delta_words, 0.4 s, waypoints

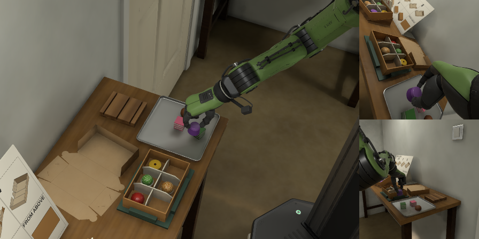R 144 1172 1026, -7 99 12, -98 -5 -18, 15, tips 15 24 124, 15 65 125, 7 44 68, -10 41 60. Base. Camera 2074, 6 75 66, 100 -8 0

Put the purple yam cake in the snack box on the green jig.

R left 50 down 2 near 117 ccw 12 tipright 2 close 15t501506499i500495499m500500500r500500500 B500500500
